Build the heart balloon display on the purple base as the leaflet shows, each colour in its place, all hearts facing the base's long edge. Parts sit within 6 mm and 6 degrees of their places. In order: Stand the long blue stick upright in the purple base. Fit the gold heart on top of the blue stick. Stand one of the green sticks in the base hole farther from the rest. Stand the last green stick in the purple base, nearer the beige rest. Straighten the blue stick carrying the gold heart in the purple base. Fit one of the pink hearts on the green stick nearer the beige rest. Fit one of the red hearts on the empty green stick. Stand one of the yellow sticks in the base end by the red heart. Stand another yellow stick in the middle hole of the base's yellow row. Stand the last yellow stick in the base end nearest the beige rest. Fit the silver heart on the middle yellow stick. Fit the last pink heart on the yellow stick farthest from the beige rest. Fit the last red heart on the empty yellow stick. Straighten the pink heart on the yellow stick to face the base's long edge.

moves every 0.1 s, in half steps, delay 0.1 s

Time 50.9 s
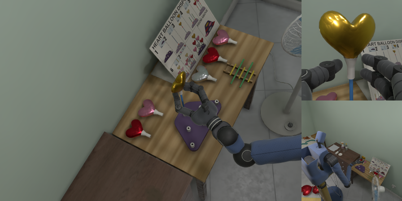C563 R484814413438502578578509562034t500471676i515528678m485527678e646816352

hold
hold
Rt500504500i500495500m500497500
Rt500505500m500496500
Ri500495500m500496500
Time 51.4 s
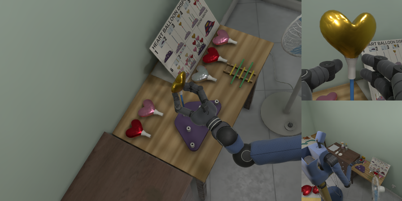C563 R484814413438502578578509562031t500473676i515526678m485526678e646816351

Rt500505500i500494500m500496500
Rt500505500i500495500m500496500
Ri500494500m500496500
Rt500505500i500494500m500496500
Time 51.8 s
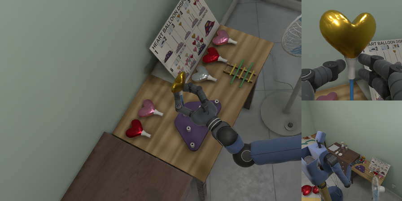C563 R484814413438502578578509562019t500479676i515520678m485521678e646816351

Rt500499500i500499499m500496500
Rt500499500i500500499m500496500
Rm500496500
Rm500496500
